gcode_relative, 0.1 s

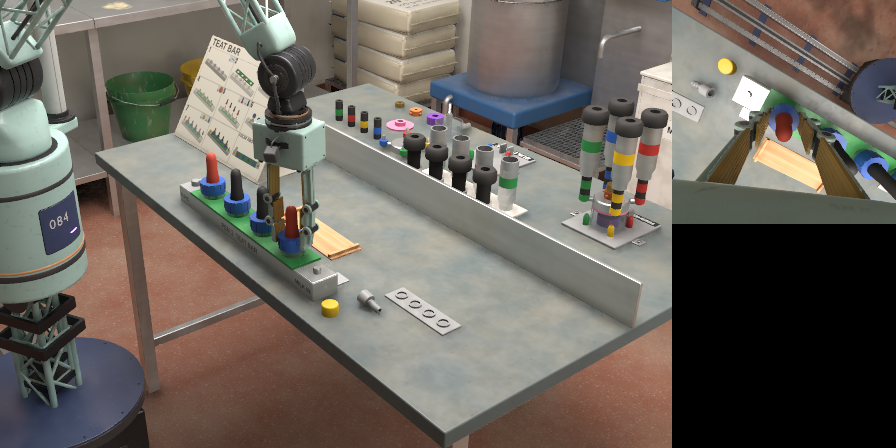R 753 -12 98, 0 0 -100, -99 14 0, 55. Base. Camera 1461 -1376 939, -36 80 -47, 91 41 0

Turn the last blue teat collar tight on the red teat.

G91 G1 X0.0 Y0.0 Z0.0 A0.0 B0.0 C-8.9 S50.7
